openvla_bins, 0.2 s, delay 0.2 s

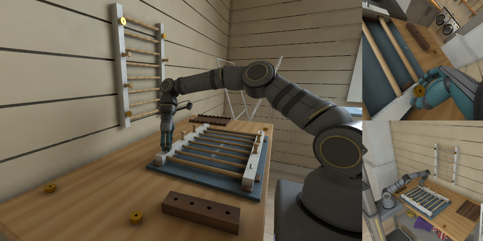R -46 91 652, 2 93 37, -21 37 -91, 36, tips 13 15 105, 20 63 105, 5 64 105. Base. Camera 309, 0 -97 -24

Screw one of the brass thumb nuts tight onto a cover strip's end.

127 129 128 129 94 120 116 128 128 128 128 128 128 128 128 128 128 128 128
